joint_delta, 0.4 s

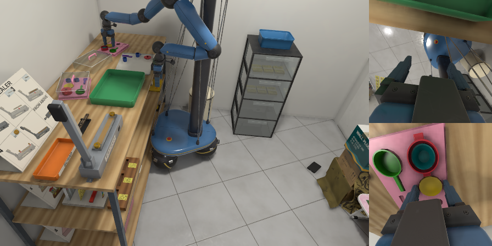R joints 9 40 50 0 -89 -85, 649 -304 33, 0 0 -100, 97 -25 0, 64. L joints 0 -49 143 0 -94 0, 150 216 51, 0 0 -100, 0 -100 0, 94. Torso joints 691. Base. Camera -105 1597 890, 4 -76 -65, -99 -10 6

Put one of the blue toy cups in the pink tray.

R486399727500375577484 L502499500500501498500 B500500500
